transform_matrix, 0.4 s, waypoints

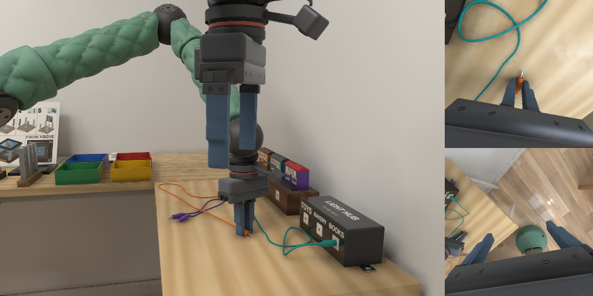R 739 48 258, 0 0 -100, 0 -100 0, 110. L 667 390 13, 3 -2 -100, -59 -81 0, 14. Base. Camera 847 -340 325, -30 94 -17, 95 31 0
right matrix: 1.000 0.000 -0.002 0.739 0.000 -1.000 -0.002 0.048 -0.002 0.002 -1.000 0.258; gripper: 0.110
left matrix: 0.804 -0.593 0.034 0.667 -0.593 -0.805 -0.024 0.390 0.042 -0.001 -0.999 0.013; gripper: 0.014
base: 0.000 0.000 0.000

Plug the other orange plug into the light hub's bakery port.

right matrix: 1.000 0.000 -0.002 0.738 0.000 -1.000 -0.003 0.048 -0.002 0.003 -1.000 0.258
left matrix: 0.804 -0.593 0.036 0.667 -0.593 -0.805 -0.024 0.389 0.043 -0.002 -0.999 0.015; gripper: 0.000
